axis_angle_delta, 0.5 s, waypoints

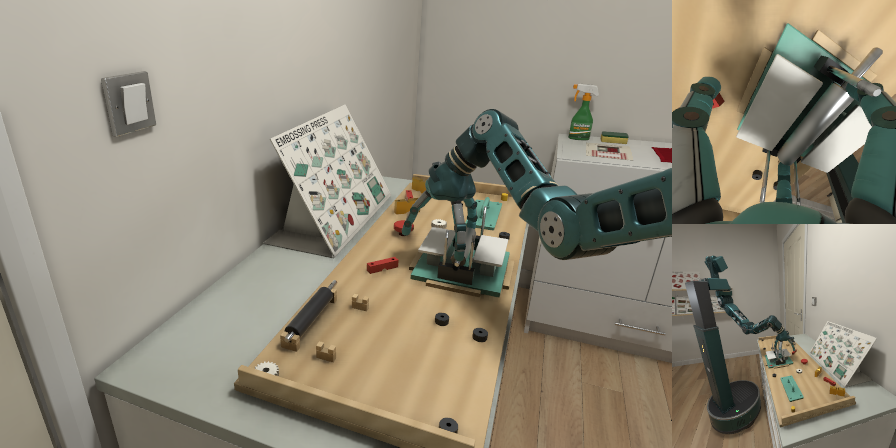R 177 -569 82, 0 -1 -100, -84 55 -1, 148, tips 0 -84 153, 71 41 150, -73 42 150. Base. Camera 549 287 528, -14 -90 -42, -99 16 -1

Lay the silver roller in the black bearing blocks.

position: 0.1 0.0 -0.4; rotation: 0.14 0.99 -0.09 0.2; gripper: 13.5; thumb: 0.0 -0.1 0.0; index: -1.1 -0.7 0.3; middle: 1.0 -0.6 0.3
base: 0.0 0.0 0.0
